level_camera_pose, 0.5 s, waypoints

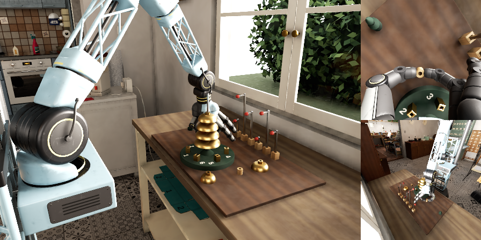R 119 484 1166, 14 96 23, 95 -6 -32, 12, tips 0 -21 157, 30 113 166, 0 15 158, -30 113 166. Base. Camera 529, -1 33 94, 100 2 0
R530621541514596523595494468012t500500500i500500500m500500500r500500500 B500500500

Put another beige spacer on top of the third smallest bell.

R525596531511597522598494481000t500512494i500485509m500481490r500485510
